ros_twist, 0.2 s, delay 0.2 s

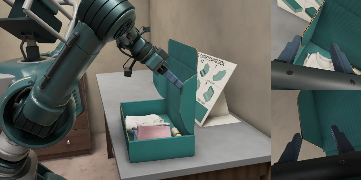R 457 -106 273, 70 -11 -71, 16 99 0, 60. L 496 241 261, 63 15 -76, 22 -97 -1, 60. Base. Camera 148 -862 497, 22 93 -29, 97 -24 -4

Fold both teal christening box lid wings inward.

right_twist: {linear: {x: -0.012, y: -0.032, z: 0.051}, angular: {x: -0.03, y: 0.02, z: 0.48}}
right_gripper: {position: 0.060}
left_twist: {linear: {x: -0.027, y: 0.022, z: 0.029}, angular: {x: 0.00, y: 0.01, z: -0.29}}
left_gripper: {position: 0.060}
cmd_vel: {linear: {x: 0.000, y: 0.000}, angular: {z: 0.00}}
